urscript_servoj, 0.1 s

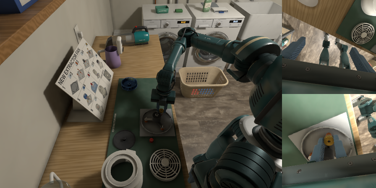R joints 78 69 -92 120 -100 80 166, 375 -287 54, 1 0 -100, -91 41 0, 24. L joints 115 41 -99 100 -70 94 -122, 449 172 261, 0 0 -100, 0 -100 0, 110. Torso joints 465. Base. Camera 605 225 709, -17 -69 -70, -97 25 -2
servoj([1.3684, 1.1994, -1.6101, 2.1008, -1.7538, 1.4043, 2.9055]) # right
rq_move(200) # right
servoj([2.0103, 0.7101, -1.7363, 1.7427, -1.2243, 1.6375, -2.1233]) # left
rq_move(0) # left
set_torso([0.465])
set_base([0.000, 0.000, 0.0000])

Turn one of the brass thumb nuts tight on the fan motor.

rq_move(177) # right
set_base([0.000, 0.000, -0.0001])
